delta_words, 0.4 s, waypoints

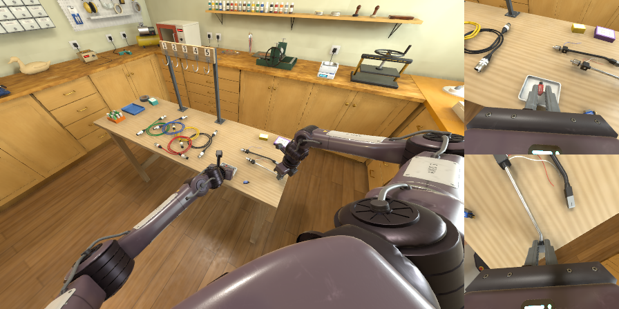R 240 641 450, -8 99 11, 84 1 55, 11. L -33 617 487, 19 64 74, 97 1 -26, 14. Camera 669, 0 73 69, 100 0 0

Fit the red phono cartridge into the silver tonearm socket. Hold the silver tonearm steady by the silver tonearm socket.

R left 49 up 62 near 1 tipnear 5 cw 11 tipleft 5 close 11 L left 3 up 62 near 24 tipaway 6 cw 11 tipleft 24 close 14
